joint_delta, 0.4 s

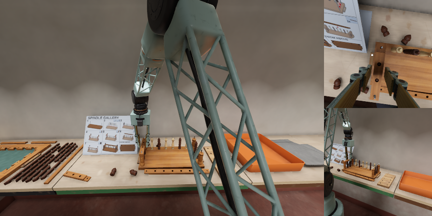R joints -6 24 109 0 47 25, 705 76 986, 0 0 -100, -33 -94 0, 42. Torso joints 11. Base. Head -21 20. Camera 68 177 1481, 88 -34 -34, -36 -93 0

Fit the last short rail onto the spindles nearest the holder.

R475490475504538618508 B500500500
